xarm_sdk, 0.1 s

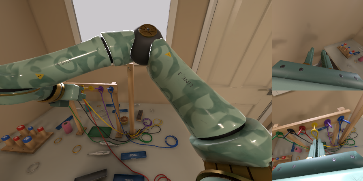R 562 -117 359, 55 -59 -59, -73 -69 0, 3. L 470 554 346, 89 16 -42, 17 -99 -1, 24. Base. Head -42 26. Camera 156 -61 549, 66 -61 -43, -67 -74 0
right.set_servo_cartesian([561.8, -117.2, 359.3, -179.9, -53.6, -46.8])
right.set_gripper_position(24)
left.set_servo_cartesian([470.0, 554.2, 345.7, -178.7, -65.2, 8.6])
left.set_gripper_position(188)
base.move(0.0, 0.0, 0.0)
head.move(-42.4, 25.8)

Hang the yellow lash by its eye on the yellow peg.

right.set_servo_cartesian([573.4, -128.6, 351.8, -179.9, -53.6, -46.5])
right.set_gripper_position(3)
left.set_servo_cartesian([470.2, 554.0, 345.7, -178.7, -65.2, 8.6])
